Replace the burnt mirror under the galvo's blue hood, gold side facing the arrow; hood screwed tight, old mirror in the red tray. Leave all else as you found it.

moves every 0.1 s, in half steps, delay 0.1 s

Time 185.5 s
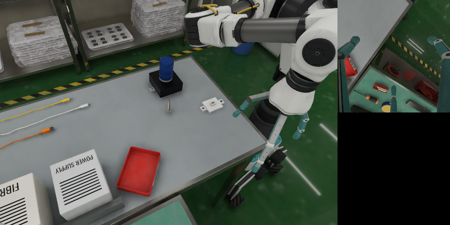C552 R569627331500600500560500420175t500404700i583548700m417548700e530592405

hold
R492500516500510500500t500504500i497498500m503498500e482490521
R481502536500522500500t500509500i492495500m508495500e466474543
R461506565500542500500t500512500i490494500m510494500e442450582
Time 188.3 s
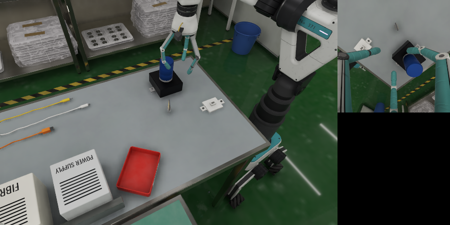C552 R514638419500600500441500581074t500456699i537522699m463522699e517578510

R442508594502572501500
R452508579501554503500e536524567
R468506557501536503500
R483502532501520503500
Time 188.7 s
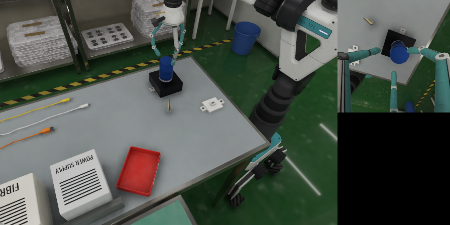C552 R505640434500600499474501597074t500456699i537522699m463522699e523582522

hold
hold
hold
R504496499500500500500
hold
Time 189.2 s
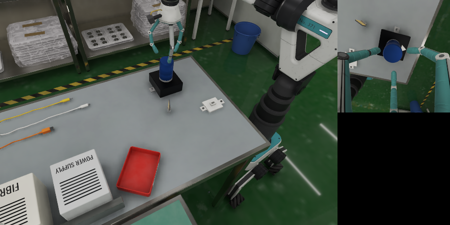C552 R504640435500600500478500597074t500456699i537522699m463522699e523583523

R503504499
R501516496
R501532496
R501546496
R503550497
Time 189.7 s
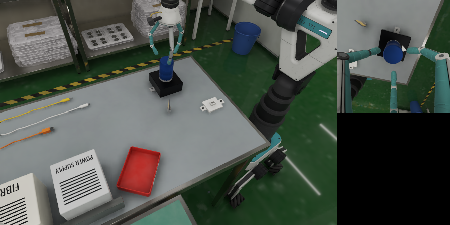C552 R504644435500600500478500597074t500456699i537522699m463522699e523584524

R503544497
R503530499500500500500
hold
hold
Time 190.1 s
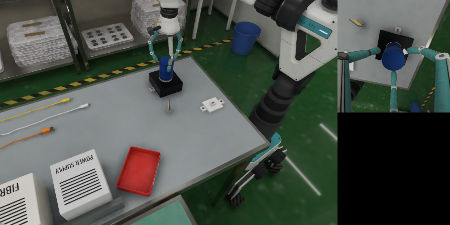C552 R504651435500600500478500597074t500456699i537522699m463522699e523586524

hold
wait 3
R505496498
R507494498
hold
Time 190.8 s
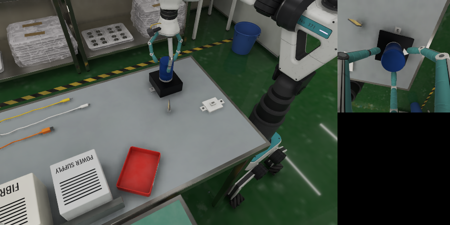C552 R504651435500600500478500597074t500456699i537522699m463522699e523586524

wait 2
R503498499t500501500i499499500m501499500
Rt500505500i496497500m504497500
hold
Rt500505500i496498500m504498500
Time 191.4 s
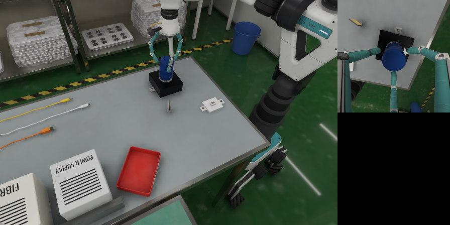C552 R504651434500600500478500597068t500459699i535520699m465520699e523586524

Rt500505500i496498500m504498500
Rt500505500i496498500m504498500
Rt500505500i496498500m504498500
Rt500505500i496498500m504498500
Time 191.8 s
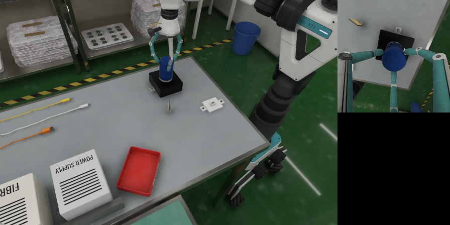C552 R504651434500600500478500597057t500466699i531518699m470517699e523586524

Rt500500501i501500500m504498500
Rt500504499i494496499m506497499
Rt500519495i476486493m523487493
Rt500533489i459477484m539477484
R503496499500498500500t500537486i453473479m545474479
R503496499500484500500t500536487
R502496501500464500500
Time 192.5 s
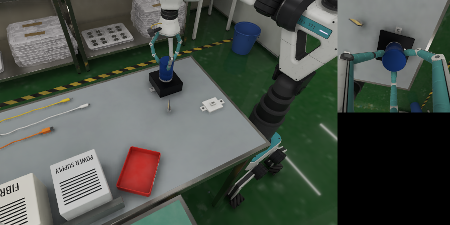C552 R504651434500600500477500597050t500470698i528518699m473516699e523586523

R502496501500430500500i456470479
R504494501500396500500t500535488i458468480m547477480
R506494502500372500500i460468480m550480479e502500507
R506494502498362499500
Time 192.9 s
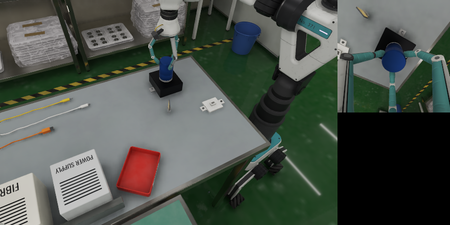C552 R504651434500600501438500579050t500470698i526518699m470513699e523587523

R504494501498360499500
R503494499498360499500
R501494498500360500500i455472480m546476480
R501494498500360500500
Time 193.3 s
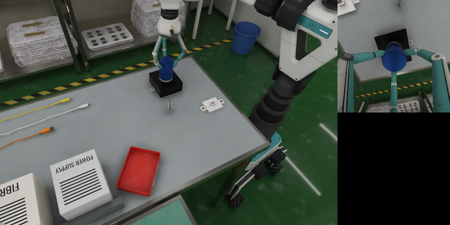C552 R504651435500600500400500508050t500470698i529516699m473516699e523587524

R503494497500360500500
R503494497498362499500e501498503
R503494497498362499500
R503492497500362500500
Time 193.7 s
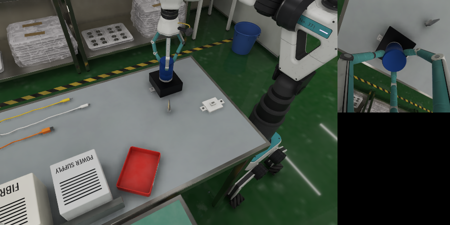C552 R504651435500600500427500432050t500470698i528516699m472516699e523588524

R503492497500360500500
R504492495500360500500e499498502
R504492495500360500500e501498503
R506492496500360500500e501498503
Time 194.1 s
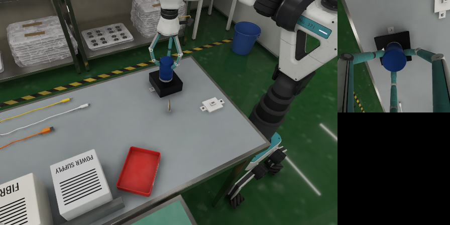C552 R504651435500600500500500400050t500470698i528516699m473516699e523588524

R506492496500360500500e501502503
R506492496500360500500i455473479e501502503
R506492496500360500500e500502500
R505492498500360500500e501502503
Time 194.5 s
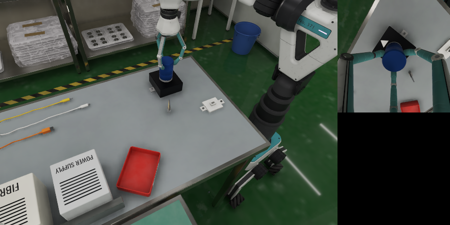C552 R504651435500600500574500432050t500470698i528516699m472516699e523588524

R507492498500360500500
R507492498500362500500
R507492498500362500500
R507490498500360500500
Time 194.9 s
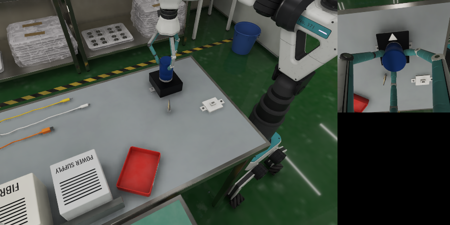C552 R504651434501600500600500508050t500470698i528516699m472516699e523588523

R507490498500360500500e502500507
R506490500499360502500e504498506
R506490500499360502500
R506490500500364500500
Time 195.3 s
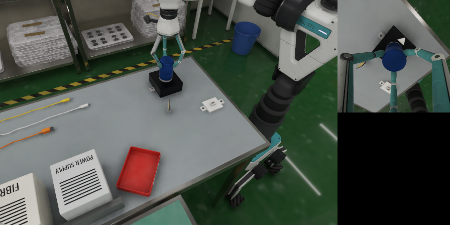C552 R504651434500600500561500579050t500470698i528516699m473516699e523588523

R504490499500398500500m547477479
R504490501500442500500
hold
Ri454474479
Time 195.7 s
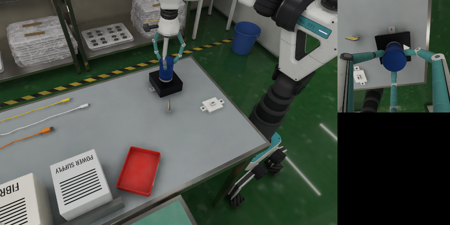C552 R504651434500600500511500599050t500470698i529516699m473516699e522589523

hold
hold
R504496501500500500500
hold
hold
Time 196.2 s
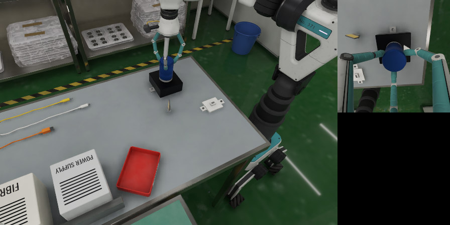C552 R504651434500600500509500600050t500470698i528517699m473516699e522589523

hold
R502498501500500500500
hold
hold
R504496501t500534489i454474480
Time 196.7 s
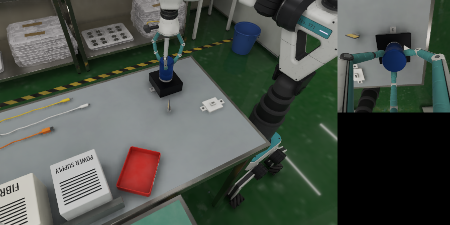C552 R504651434500600500509500600050t500470698i528517699m473516699e522589523

Rt500527492i463478486m539481485
R504494501500502500500t500511497i485491496m516493496
R504490499500506500500t500499500i500501500m499500500
R504490499i501501500m499501500
R504492499499506502500t500499500i501501500m498501500
R504494499499508502500t500499500i501501500m498501500
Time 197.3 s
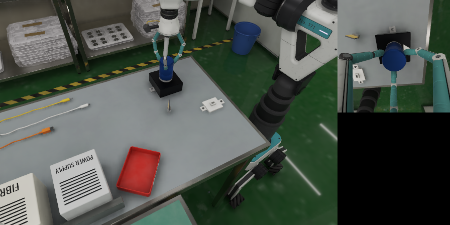C552 R504650434500600500511500599055t500467698i531518699m471517699e522589523

R504496499500518500500t500496500i503502500m496502500
R503498499500550500500t500494500i504502500m496502500
R503498499500588500500t500495501i503501500
R503498499500616500500
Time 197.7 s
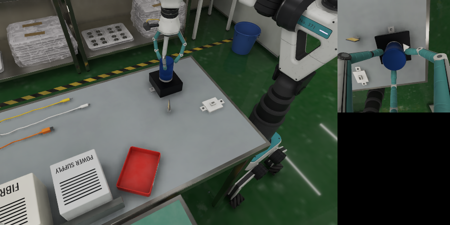C552 R504650434500600500529500596064t500462698i534520699m467519699e522589523

R504498499500628500500e504496508
R504498499500630500500
R503498499500632500500
R502498501500632500500m499501500
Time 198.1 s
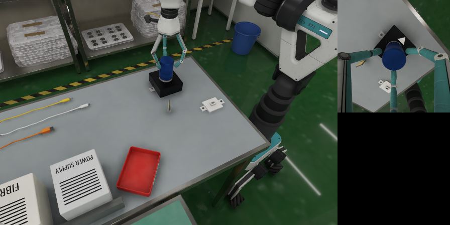C552 R504650434500600500586500551066t500461699i534520699m466519699e523588523

R502498501500632500500
R502498501502632501500
R504498499502632501500e501496503
R503498499502632501500
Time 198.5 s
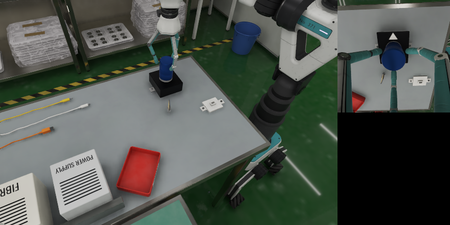C552 R504650434500600500597500475067t500461699i534520699m466520699e523589523

R503498499500632500500
R504498499500632500500
R503498499500632500500
R503498499500632500500e502496505
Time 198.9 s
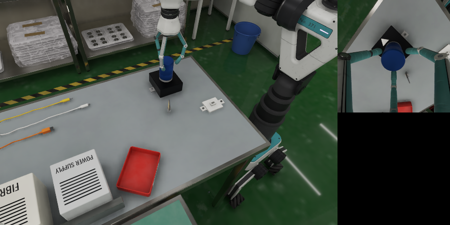C552 R504651434500600500551500414067t500461699i534520699m466520699e523588523

R503498499500632500500
R503498499500632500500
R504498499500632500500
R504498499500632500500
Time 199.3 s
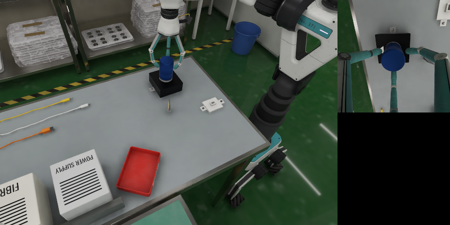C552 R504651434500600500475500403067t500461699i534520699m466520699e523588523

R504498501500632500500e503498503
R502498501500630500500
R503498499500626500500
R503498499500592500500
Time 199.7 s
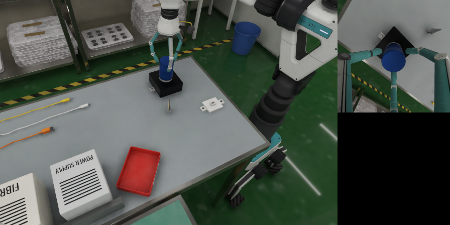C552 R504651434500600500414500449067t500461699i534520699m466520699e523587524

R503496499500550500500
R503496499500518500500
hold
hold
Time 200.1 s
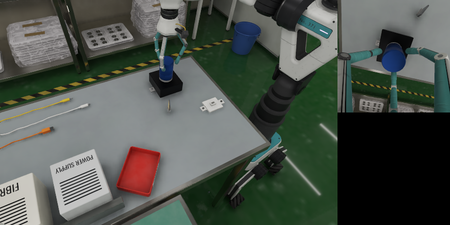C552 R504651434501600500402500478067t500461699i534520699m466520699e523588523

hold
Rt500505500i496498500m504498500
hold
Rt500505500i496498500m504498500
Rt500505500i496498500m503498500
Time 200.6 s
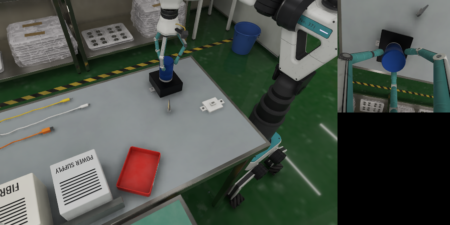C552 R504651434501600500402501478057t500466699i531518699m469518699e523588523

Rt500505500i496498500m503497500
Rt500499500i496498500m499500500
Rt500505499i495497499m505497499
Rt500520495i478487494m523486494
Rt500534489i462478485m540477485
Rt500539486i455474479m546473480
R502498501500480500500t500537487i456473480
R503496499500438500500
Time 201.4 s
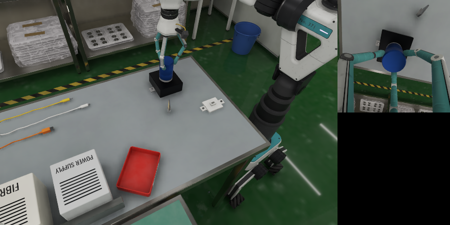C552 R504651434501600500403500476051t500470698i526517699m471517699e523588523

R503496499500398500500e501500504
R503496499500376500500
R503496499500368500500
R501494498500366500500
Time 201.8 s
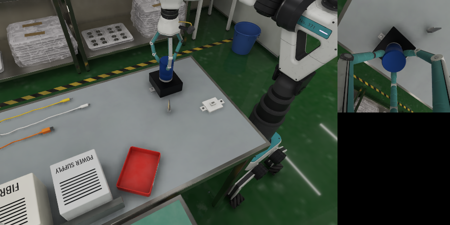C552 R505651435500600500438500422051t500470698i526517699m471517699e523588523

R501494498500364500500e501500503
R501494496498364499500i457471479m546474480
R501494496498364499500
R503494497500366500500
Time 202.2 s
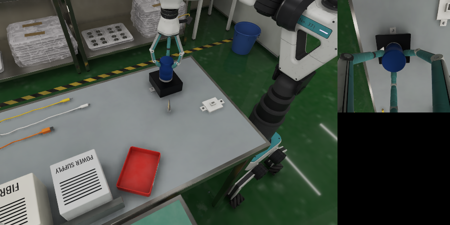C552 R504651435501600500513500401051t500469698i527516699m472517699e523588524

R504494495499366502500
R504494495499364502500e501498503
R506494496500364500500m544474481
R506492496500364500500
